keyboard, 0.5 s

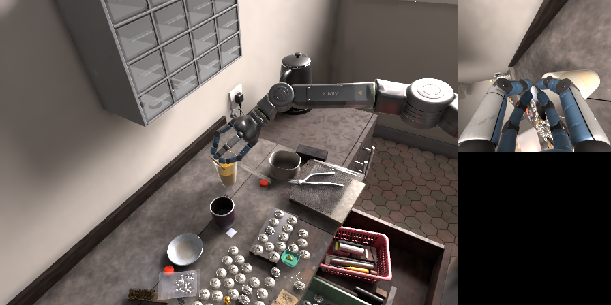R -94 606 675, -79 50 -36, 61 62 -50, 17, tips 0 -17 147, 17 0 147, 0 17 146, -16 0 146. Camera 1515, -7 66 75, 99 10 0

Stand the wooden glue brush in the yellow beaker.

> d52 r46 w24
